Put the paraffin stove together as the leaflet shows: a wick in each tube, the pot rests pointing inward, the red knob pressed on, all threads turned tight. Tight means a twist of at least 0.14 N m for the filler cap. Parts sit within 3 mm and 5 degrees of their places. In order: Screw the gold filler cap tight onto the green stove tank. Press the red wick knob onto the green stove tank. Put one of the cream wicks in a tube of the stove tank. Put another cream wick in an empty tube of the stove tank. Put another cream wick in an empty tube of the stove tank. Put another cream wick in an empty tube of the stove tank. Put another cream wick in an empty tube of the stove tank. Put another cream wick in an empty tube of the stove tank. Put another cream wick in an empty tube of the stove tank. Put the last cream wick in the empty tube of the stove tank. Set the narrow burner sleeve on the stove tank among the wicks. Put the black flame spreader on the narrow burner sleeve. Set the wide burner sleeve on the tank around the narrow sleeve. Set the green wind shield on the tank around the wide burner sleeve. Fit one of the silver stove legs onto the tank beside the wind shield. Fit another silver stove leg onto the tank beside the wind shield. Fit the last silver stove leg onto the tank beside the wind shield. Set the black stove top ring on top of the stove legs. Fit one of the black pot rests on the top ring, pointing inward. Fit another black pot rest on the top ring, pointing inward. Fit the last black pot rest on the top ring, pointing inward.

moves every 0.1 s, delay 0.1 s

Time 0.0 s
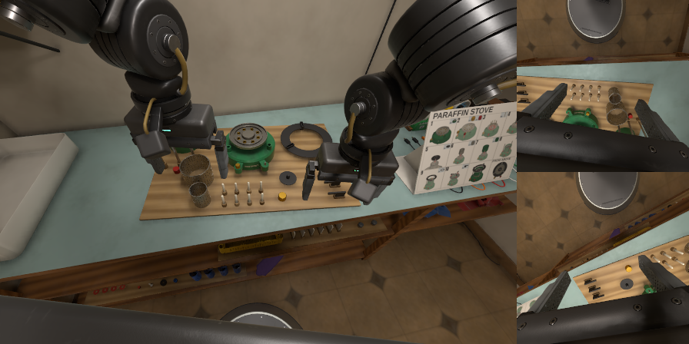C550 R538589306500600500400500509110e598505306 L468573310500600500400500509110e408483301 E505550

hold
R500498500 L500498500
R500493500e500493500 L500493500e500493500
R500486500e500486500 L500486500e500486501
R500480500e500480500 L500480499e500480500
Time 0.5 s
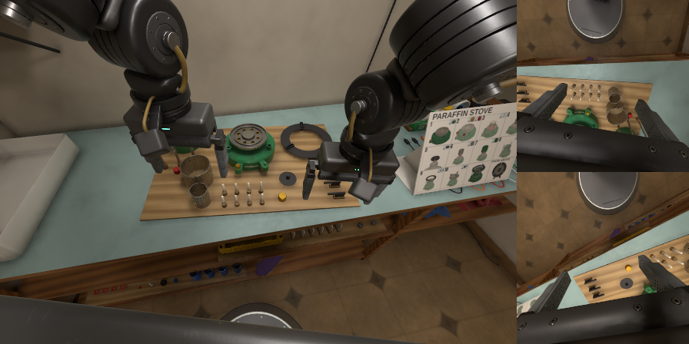C550 R538589306500600500400500509110e598505305 L468573310500600500400500509110e408482300 E505550

R500476499e500477499 L500475499e499478498
R500473499e501476498 L500473500e499477497
R500475500e500477499 L500476500e500478499
R500479500e500479500 L500479500e500479500
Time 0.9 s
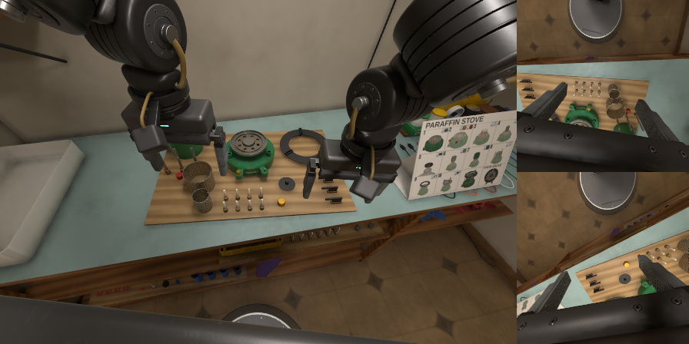C550 R538587306500600500400500509110e598504305 L468571310500600500400500509110e408482300 E505550

R500480500e499479500 L500480500e500479500
R500480500e500480500 L500480500e500479500
R500480500e500479500 L500480500e500479500
R500480500e500480501 L500480500e500480501
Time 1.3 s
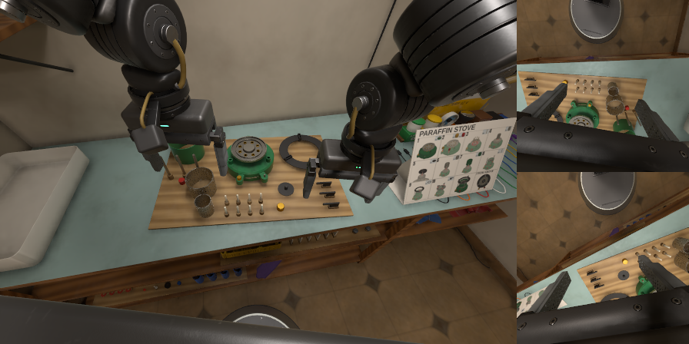C550 R538587306500600500400500509110e598505305 L468571310500600500400500509110e408483299 E505550

R500479500e500479501 L500479500e500479501
R500478500e500478500 L500478500e500478500
R500478500e500478500 L500478500e500478500
R500481499e500480501 L500481499e501480501
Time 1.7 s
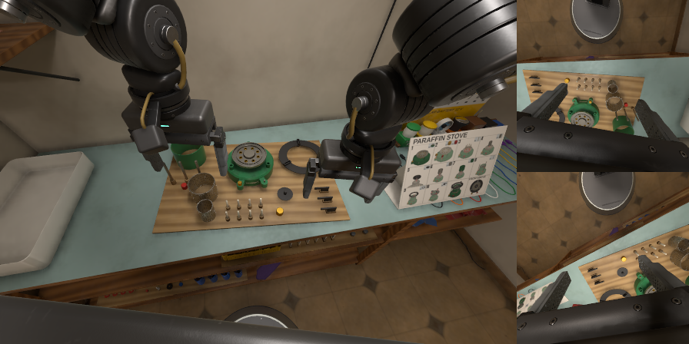C550 R538587306500600500400500509110e598506305 L468571310500600500400500509110e408483300 E505550

R500486499e499484503 L500486499e501482504
R500493500 L500493500e501490503
hold
hold
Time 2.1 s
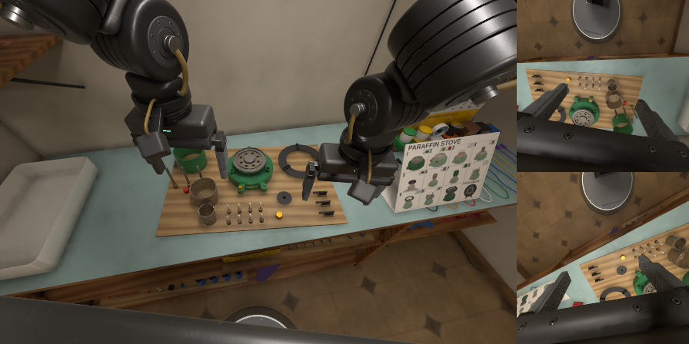C550 R538589306500600500400500509110e598506306 L468573310500600500400500509110e408483301 E505550

L500499500
hold
hold
B500500496
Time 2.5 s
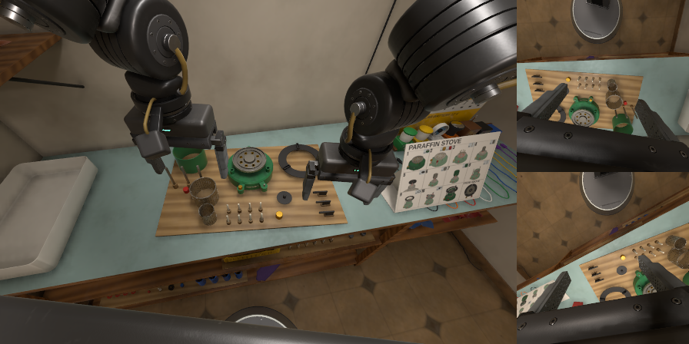C550 R538589306500600500400500509110e598505306 L468573310500600500400500509110e408483301 E505550

B500500486
B500500473
B500500461
R503500499 L503499500 B500500451
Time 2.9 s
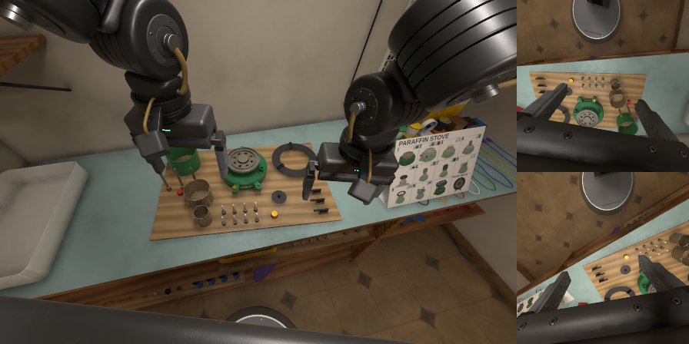C550 R538589306500600500400500509110e599505306 L468573310500600500400500509110e409483300 E505550

B500500441
B500500433
L501500499 B500500428
B500500425
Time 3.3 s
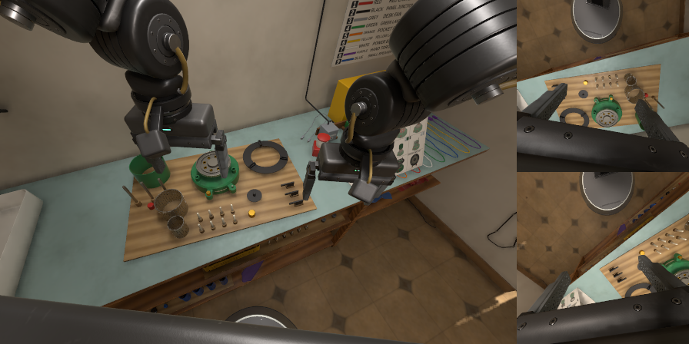C550 R538589306500600500400500509110e598505306 L468573310500600500400500509110e408483301 E505550

B500500423
R501500499 B500500424
B500500427
B500500431
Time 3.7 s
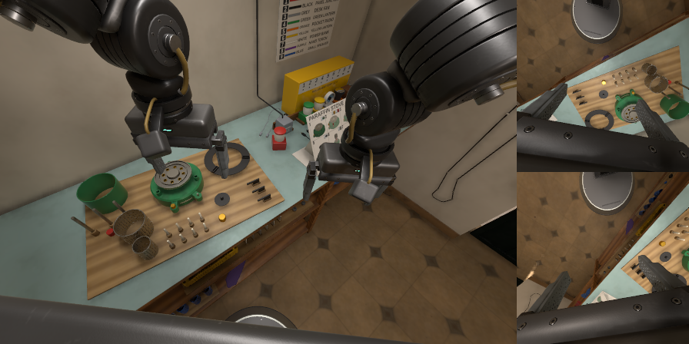C550 R538589306500600500400500509110e596505308 L468573310500600500400500509110e406483298 E505550

B500500439
B500500447
R498499500 B500500459
B500500470
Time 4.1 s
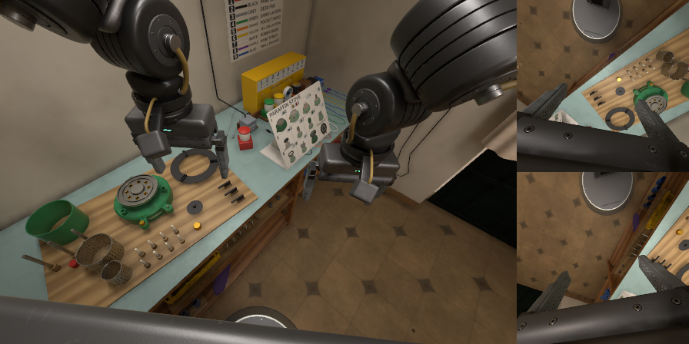C550 R538589306500600500400500509110e597506307 L468573310500600500400500509110e406483299 E505550

L498500500 B500500482
R498500500 B502500496
L498500500 B512500511
B527501527
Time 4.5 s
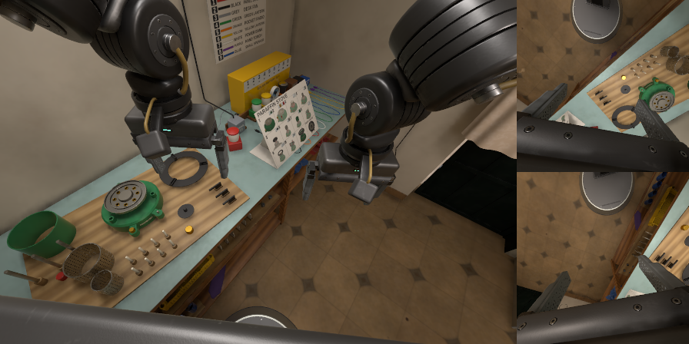C550 R538589307500600500400500509110e598506307 L468573311500600500400500509110e408483302 E505550

R498501505 L498501505 B541501540
L498503509 B549502546
B551502548
B544502542
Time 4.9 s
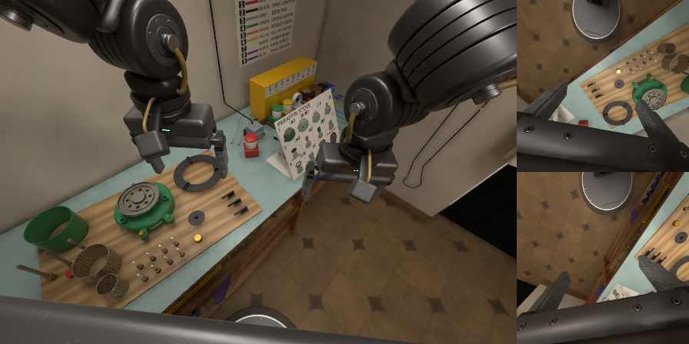C550 R538589306500600500400500509110e599505301 L468573310500600500400500509110e409482299 E505550

B531501529
B514500513
R501497488
hold
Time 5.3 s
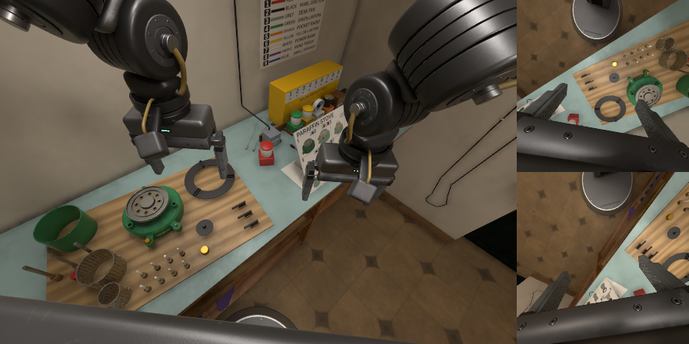C551 R538589305500600499400500509110e598505303 L468574309500600499400500509110e408482297 E505550

hold
hold
L499503509
hold
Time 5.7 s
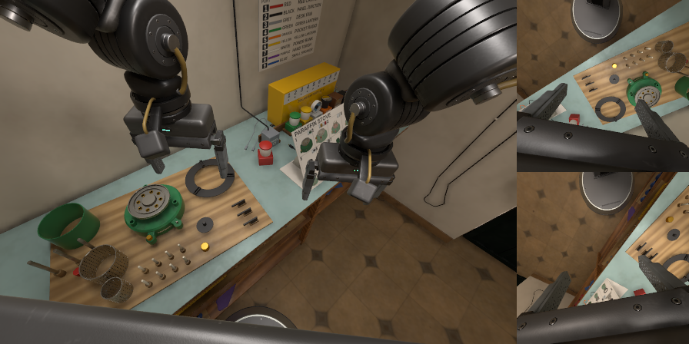C550 R538589307500600500400500509110e598506307 L468573311500600500400500509110e407483302 E505550

hold
R501498495
hold
L501499498
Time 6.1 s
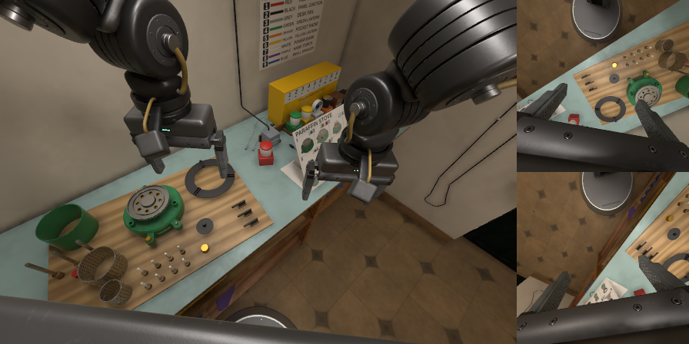C550 R538589306500600500400500509110e598506306 L468573310500600500400500509110e408483301 E505550

E507501
E529504
E561509
E592513
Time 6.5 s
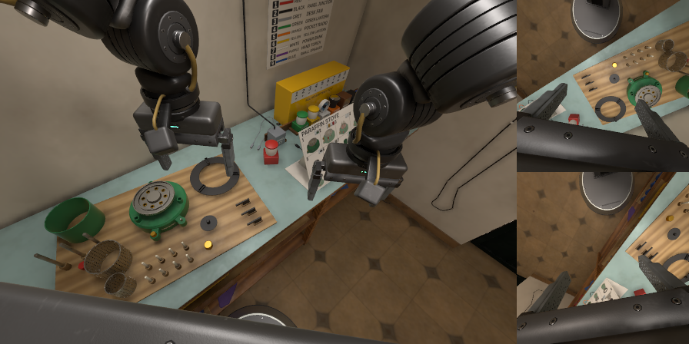C551 R546589302500600500402500519110e605505295 L476573313500600500402500519110e416482309 E511551

E611516
E611516
E592513
E559508
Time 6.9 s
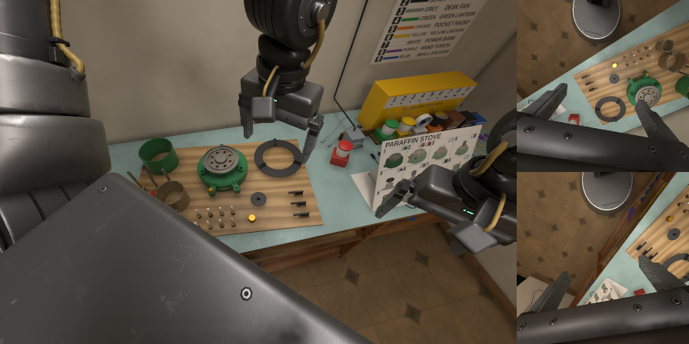C554 R570588278500600500418500557110e622504249 L511572316500600500418500557110e454481338 E535554

hold
hold
hold
hold
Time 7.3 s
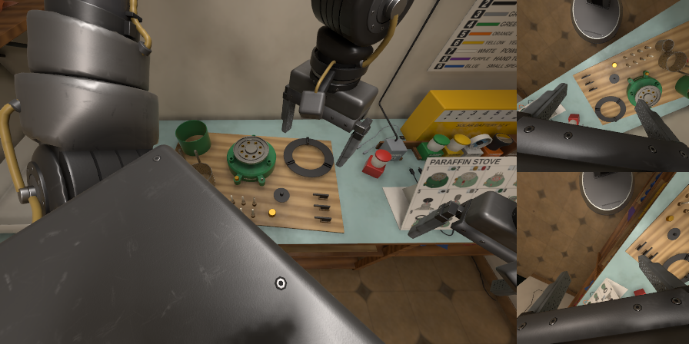C556 R576587268500600500427500568110e623504230 L524571314500600500427500568110e470481343 E543556

hold
hold
R509500493500505500500e503495487 L499502502500495500500
R519500484500510500500e507490472 L498506503500489500492
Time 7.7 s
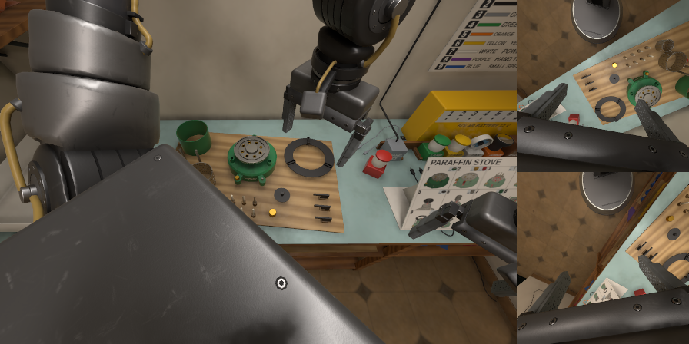C556 R577587267500600500428500569110e623504230 L524571314500600500427500568110e471481343 E543556

R532500473500516500500e510487455 L497519503500481500500
R540499466500520500500e516494444 L497534504500474500492
R545499462500522500500e515499439 L496545506500468500500
R544500464500522500500e510500441 L496549508500466500493
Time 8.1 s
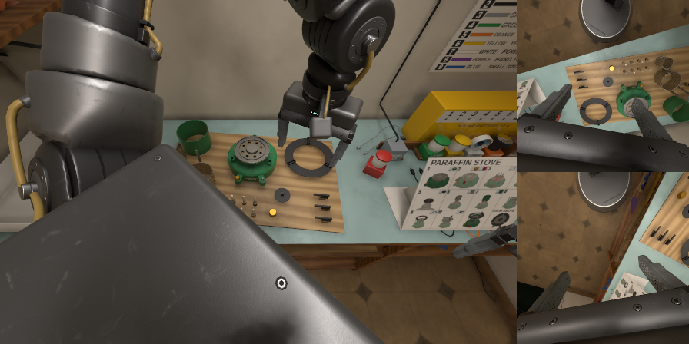C556 R591587256500600500447500585110e628500213 L523582316500600500409500542097e474485347 E543556

R535500472500518500500e507503453 L495551509500465500500
R524500481500512500500e504506469 L494550508500465500494
R512500490499507499500e503504485 L493551509500465500500
R504499497 L494551509500465499494
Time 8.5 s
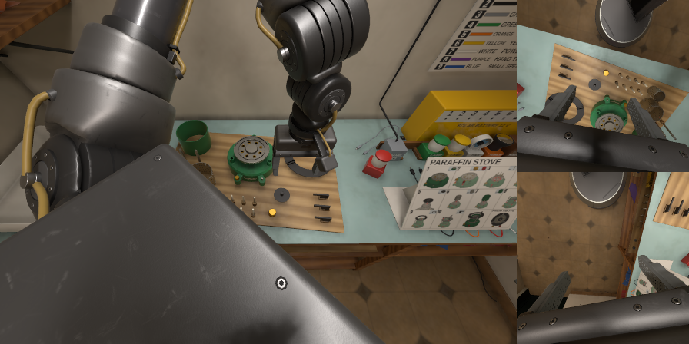C556 R604588245499600501468499595110e631502192 L520604319499600500400499491084e482498355 E543556

L495550509500466499500
L494551509500465500493e515542513
L495550508501465500500e512544513
R500500499 L495550507501465500494e504555517
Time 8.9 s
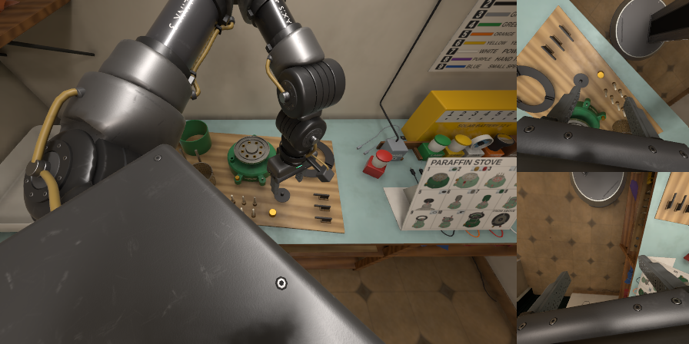C556 R605587244500600500469500595110e632502191 L518628323499600500422499438071e491521363 E543556

L495550507500465499500e494564518
L495550508500465499493e491562514
L494550509500465500500
L494550508500466500494
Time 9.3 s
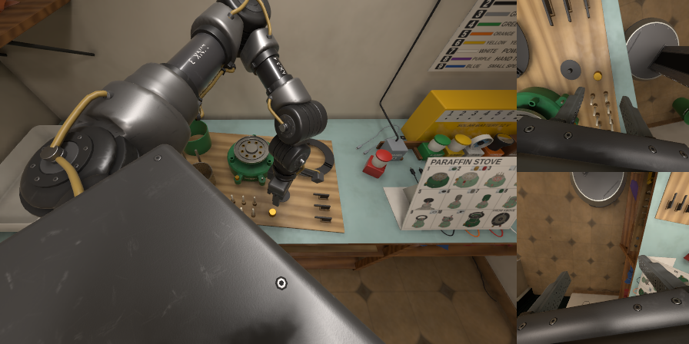C556 R605587244500600500469500595110e632502191 L516647326500600499457499410058e489541368 E543556

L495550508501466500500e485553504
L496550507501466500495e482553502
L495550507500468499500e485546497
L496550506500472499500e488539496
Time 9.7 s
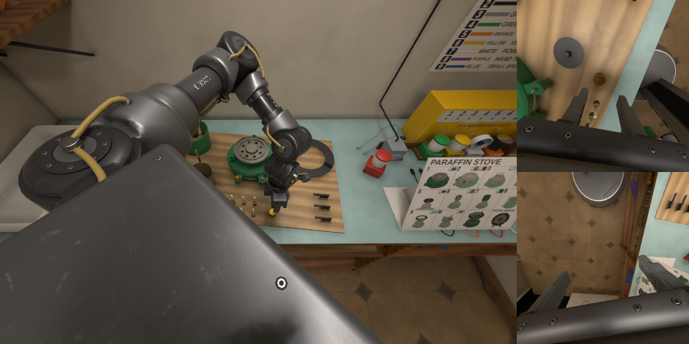C556 R605587244500600500469500595110e632502191 L514669330499600500507500400047e483563370 E543556

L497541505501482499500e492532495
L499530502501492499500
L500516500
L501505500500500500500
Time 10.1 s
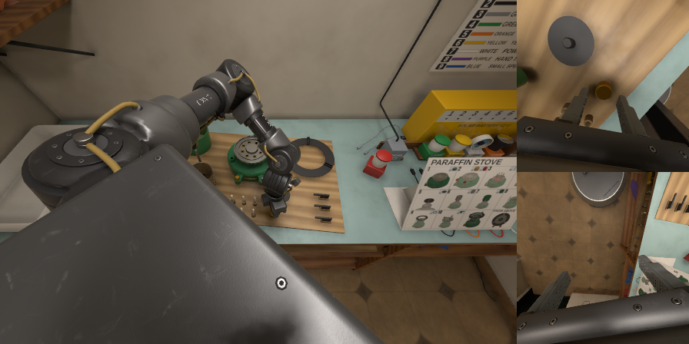C556 R605587244500600500469500595110e632502191 L513685331500600500529500404047e480578367 E543556

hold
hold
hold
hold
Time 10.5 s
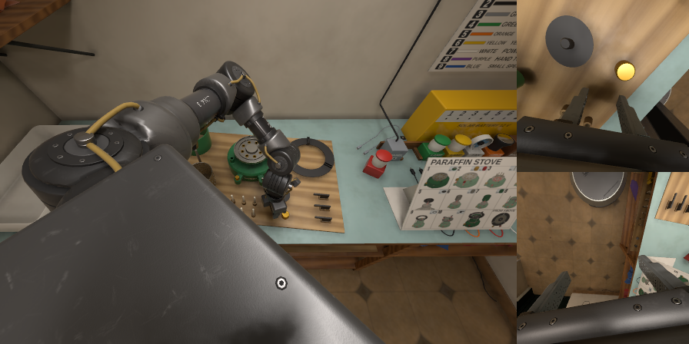C556 R605587244500600500469500595110e632502191 L513686331500600500529500404047e480578368 E543556

L504494499500496500500
L511489497500491500500
L521492494500484500500
L528499493500478500500
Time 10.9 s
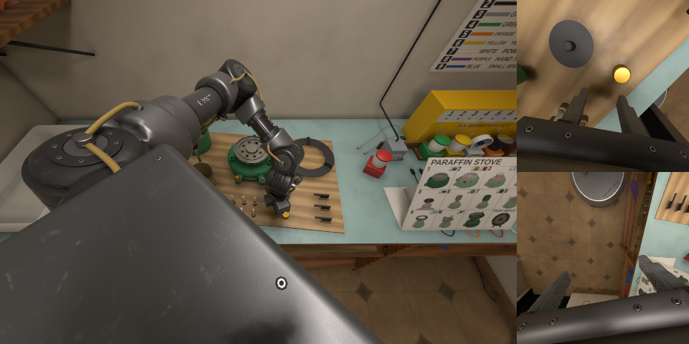C556 R605587244500600500469500595110e632502191 L518683330500600500541500409047e484577367 E543556

L526505494500480500500
L517508496500486500500
L507506498
L502502500
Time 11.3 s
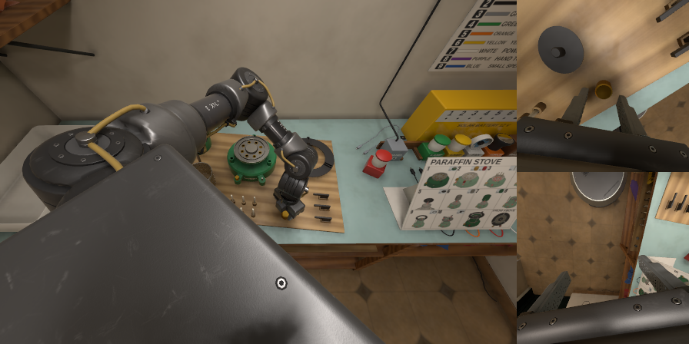C556 R605587244500600500469500595110e631502191 L525685328500600500560500420047e489580364 E543556

hold
hold
L500506500
L500511500
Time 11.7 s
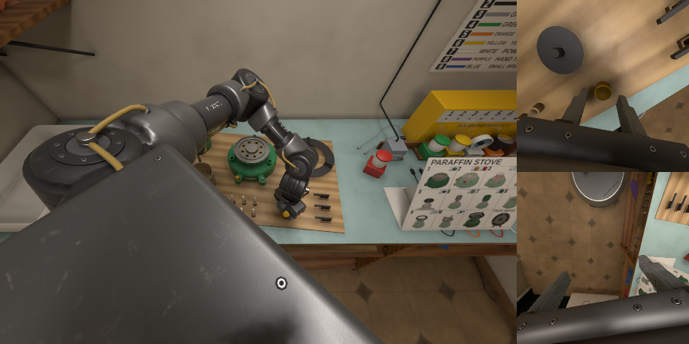C556 R605587244500600500469500595110e632502191 L525686328500600500560500420047e489581363 E543556

L500512500
L500509500
L500506500
L500504500500500500460
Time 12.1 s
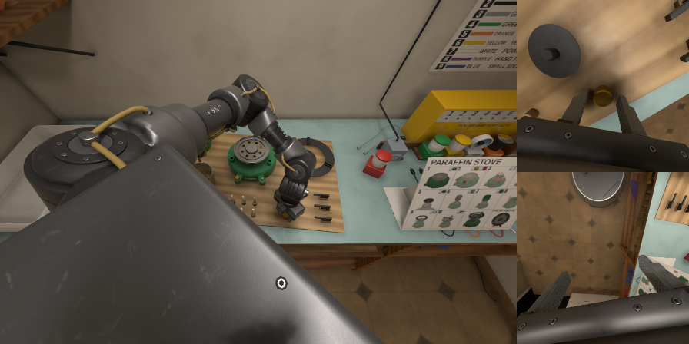C556 R605587244500600500469500595110e632502191 L525690328500600500560500420047e489584362 E543556

L500502500500500500460
L500500500500500500460
L500499500500500500465
hold
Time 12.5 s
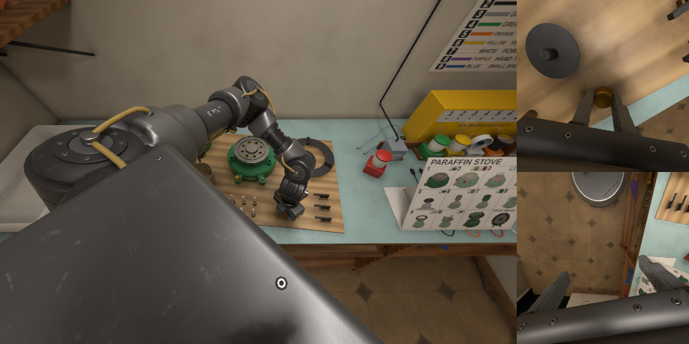C556 R605587244500600500469500595110e632502191 L525691328500600500560500420029e489584362 E543556

hold
L499498500
L499490501500499500500
L497482502500497500500
L490479507500492500500
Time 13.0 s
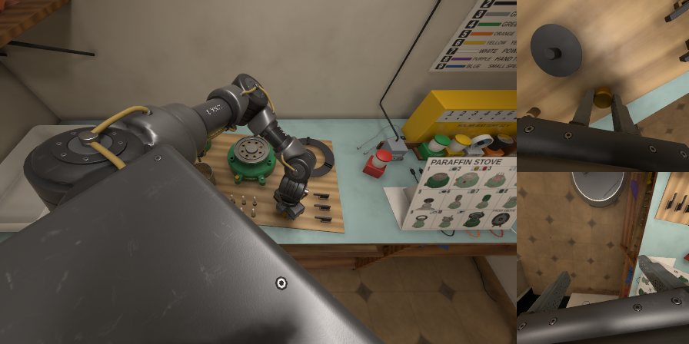C556 R605587244500600500469500595110e632502191 L525687329500600500561500421029e488581363 E543556

L481480513500485500500e479483513
L472484521500477500500
L466487526500472500500
L462489528499470500500
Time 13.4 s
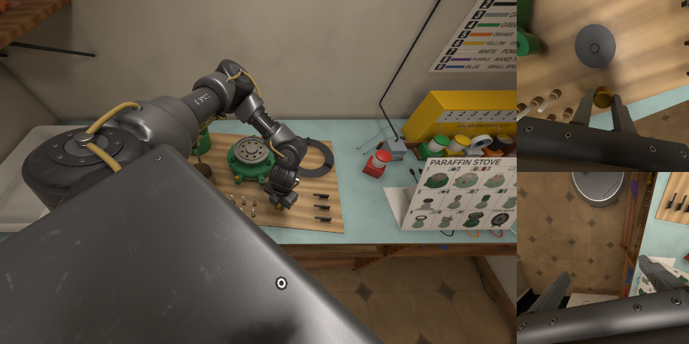C556 R605588244500600500469500595110e632502191 L516681335500600500579500439029e480577368 E543556

L462489529500469500500
L462489529500468500500
L461489529500468500500
L461489529500468500500e452484502
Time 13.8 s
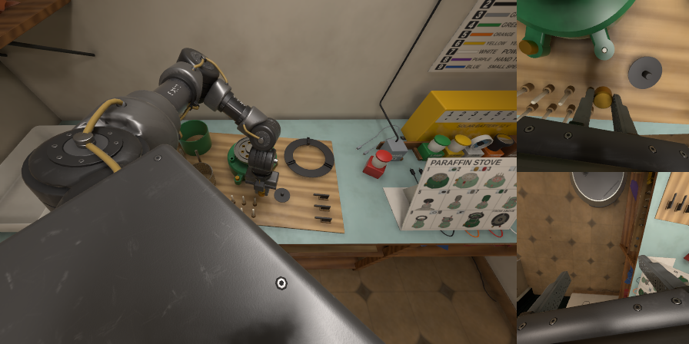C556 R605588244500600500469500595110e632502191 L500676347501600500598499481029e458573372 E543556

L462489528500469501500
L464489528500470500500
L466490526500472500500
L474494520500478500500
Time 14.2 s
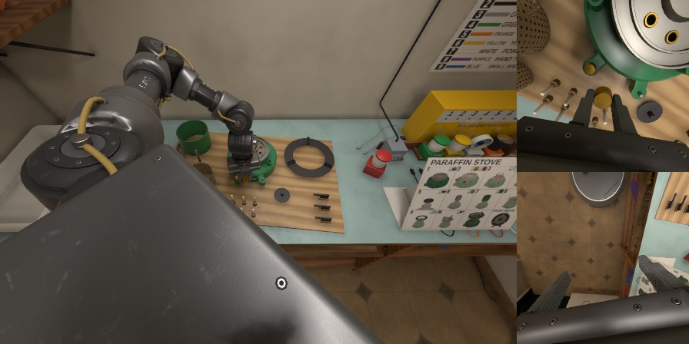C556 R605587244500600500469500595110e632502191 L482670361501600500595499531029e433565371 E543556

L481498514500484501500
L490506508500491501500
L496512503
L499510501
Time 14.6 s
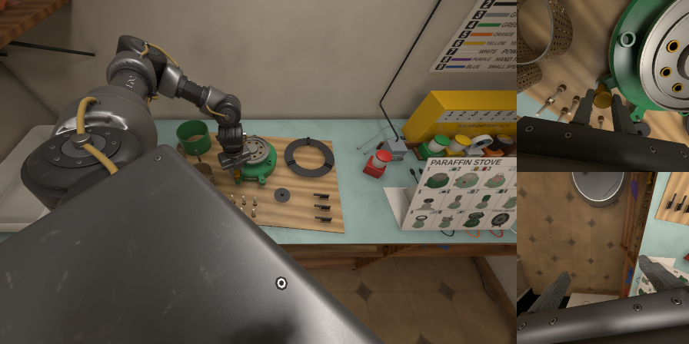C556 R605587244500600500469500595110e632502191 L477672365500600500589500545029e429565370 E543556

L500504500
hold
hold
hold
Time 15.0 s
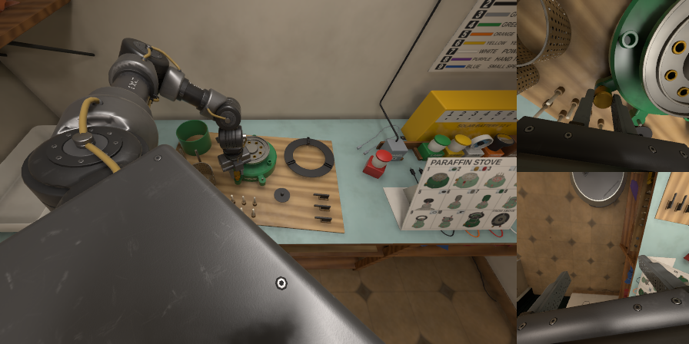C556 R605587244500600500469500595110e632502191 L477674365500600500589500545029e429566370 E543556

L500501499
L500502499
L500504499
L499505499
L499506500
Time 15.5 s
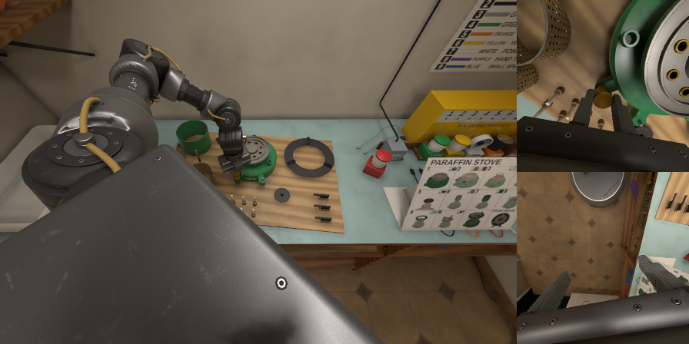C556 R605587244500600500469500595110e632502191 L477674364500600500589500545029e429567370 E543556

L500506500
L500505500
hold
L500500500
